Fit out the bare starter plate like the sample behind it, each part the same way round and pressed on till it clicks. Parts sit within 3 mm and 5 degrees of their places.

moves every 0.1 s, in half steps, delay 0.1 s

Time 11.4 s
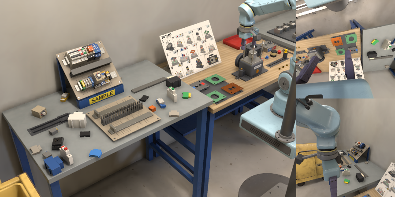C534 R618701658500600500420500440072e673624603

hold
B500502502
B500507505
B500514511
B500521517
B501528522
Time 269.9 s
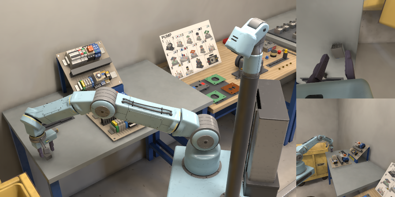C534 R379767542501600501432501427044e455690529

R497510501500502500500
R497522501
R497530501500502500500
R497528501
R501518503
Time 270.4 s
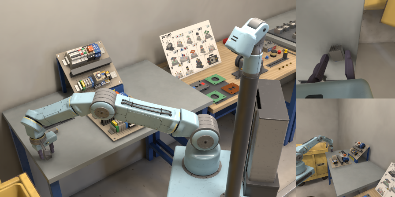C534 R378771542500600501431501428044e454692529

R503506503
R503498503
hold
hold
R500500500500502500460
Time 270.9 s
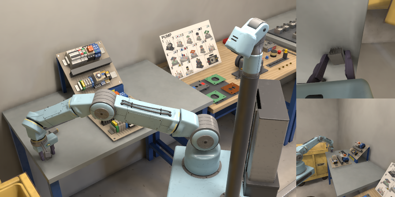C534 R379773543500600501431501428044e454693530

R500500500500502500460
R500500500500500500460
R500500500500500500463
hold
hold
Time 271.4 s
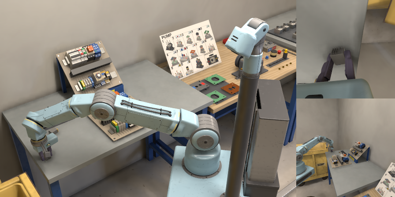C534 R379773543500600501430501428028e454693530

R500498500
R504482500
R509466499500502500500
R514466497500504500500
R521478495500506500500
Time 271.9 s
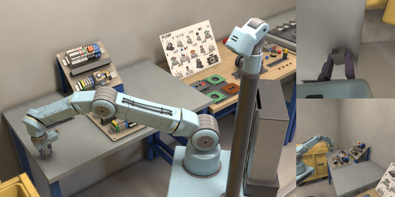C534 R380768543500600501429501429027e455690530

R530482494500508500500
R534484494500510500500
R537490493501512498500
R537500493501512498500
R535516492500512500500
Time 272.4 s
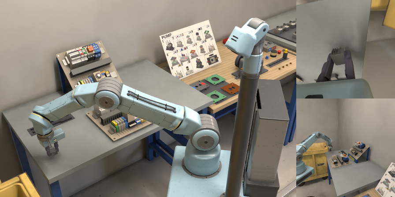C534 R388765541500600501423501436027e460678527

R533532493500510500500
R521536495
R507530498500502500500
R500522500
R500512500
